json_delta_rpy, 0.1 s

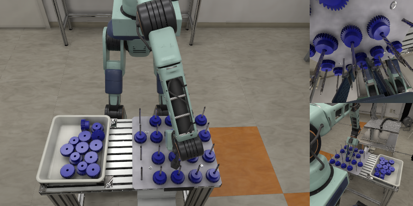R 426 129 53, -66 -1 -75, 1 -100 0, 34. Base. Camera 958 -6 871, -64 6 -76, 5 100 4

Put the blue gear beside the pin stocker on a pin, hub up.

{"arm": {"position": {"x": -0.1, "y": 0.0, "z": -1.7}, "grip": 0.35}}
